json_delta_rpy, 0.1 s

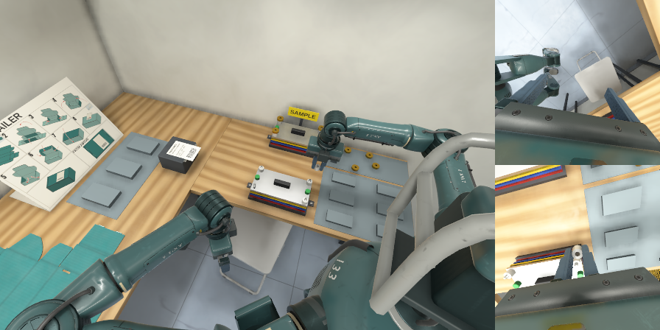R 478 -206 967, 3 -3 -100, -65 -76 0, 18. L 320 221 998, 0 0 -100, 100 -10 0, 110. Base. Camera 67 263 1654, 58 -26 -77, -39 -92 2

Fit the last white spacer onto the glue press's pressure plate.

{"right": {"position": {"x": 3.6, "y": 22.8, "z": 2.7}, "grip": 0.12}}
